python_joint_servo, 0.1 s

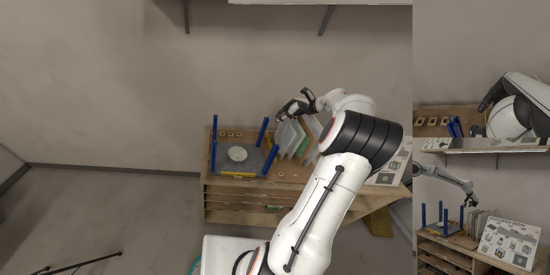R joints 30 34 76 34 56 -42, 772 -197 292, 12 54 -83, 96 -29 -5, 15, tips 22 41 176, 22 93 178, 8 61 105, -14 57 94, -30 56 84. Torso joints 551. Base. Camera 24 162 821, 72 6 -70, 8 -100 0
arm.servo_j([0.521, 0.597, 1.327, 0.587, 0.982, -0.741])
arm.gripper.move(0.015)
arm.move_thumb(0.022, 0.041, 0.176)
arm.move_index(0.022, 0.093, 0.178)
arm.move_middle(0.008, 0.061, 0.105)
arm.move_ring(-0.014, 0.057, 0.094)
arm.move_little(-0.030, 0.056, 0.084)
torso.move(0.551)
base.move(0.000, 0.000, 0.000)

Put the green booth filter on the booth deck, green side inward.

arm.servo_j([0.515, 0.547, 1.388, 0.540, 0.843, -0.542])
arm.gripper.move(0.014)
arm.move_thumb(0.022, 0.044, 0.175)
arm.move_index(0.023, 0.088, 0.177)
arm.move_ring(-0.015, 0.057, 0.093)
